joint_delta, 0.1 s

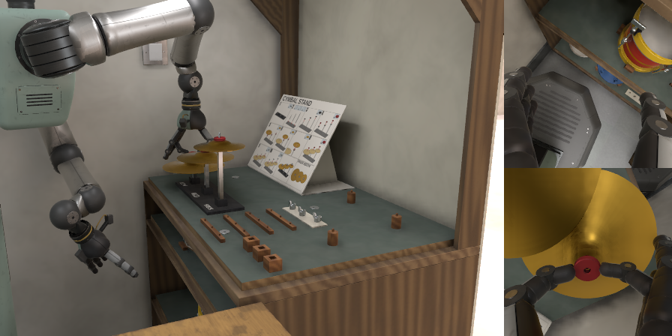R joints 106 3 -116 89 -65 16 36, 515 20 922, 0 0 -100, -77 64 0, 26, tips 0 -23 128, 23 83 143, 0 20 131, -23 87 141. L joints 16 -4 -95 82 -69 -107 -84, 208 -80 650, 53 15 -83, 37 -93 6, 126, tips 0 76 145, 23 -74 147, 0 -74 147, -23 -74 147. Torso joints 740. Base. Camera -161 -1367 1254, 53 81 -24, 84 -55 -1

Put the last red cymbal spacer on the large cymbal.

R492499496498504493499485t500504498i500500499m500495498r500504497 B500500500
